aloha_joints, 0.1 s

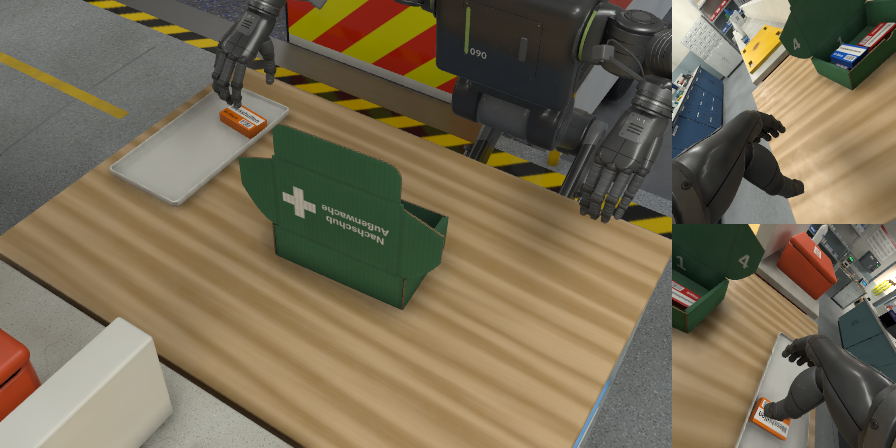R joints 120 77 -90 125 76 -80 52, 455 -319 138, 4 0 -100, 100 -6 4, 78, tips 15 0 124, 21 93 126, 4 93 126, -13 94 122, -28 94 107. L joints 106 84 -65 134 87 -87 44, 382 310 153, 0 1 -100, -100 9 0, 81, tips 14 1 124, 21 -95 125, 4 -95 125, -12 -95 122, -28 -95 107. Torso joints 191. Base. Camera 1329 466 953, -58 -40 -71, -56 83 0
[1.844, 1.469, -1.133, 2.332, 1.511, -1.511, 0.770, 0.84, 0.014, 0.001, 0.124, 0.021, -0.095, 0.125, 0.004, -0.095, 0.125, -0.012, -0.095, 0.122, -0.028, -0.095, 0.107, 2.103, 1.345, -1.570, 2.176, 1.322, -1.397, 0.911, 0.81, 0.015, 0.000, 0.124, 0.021, 0.093, 0.126, 0.004, 0.093, 0.126, -0.013, 0.094, 0.122, -0.028, 0.094, 0.107, 0.191, 0.000, 0.000, 0.000]

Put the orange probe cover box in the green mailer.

[1.844, 1.469, -1.133, 2.333, 1.511, -1.512, 0.771, 0.84, 0.015, 0.001, 0.124, 0.021, -0.094, 0.125, 0.004, -0.095, 0.125, -0.012, -0.095, 0.122, -0.027, -0.096, 0.107, 2.075, 1.505, -1.564, 2.200, 1.332, -1.385, 0.816, 0.81, 0.015, 0.000, 0.124, 0.021, 0.093, 0.125, 0.004, 0.093, 0.126, -0.013, 0.094, 0.122, -0.028, 0.095, 0.107, 0.191, 0.000, 0.000, 0.000]
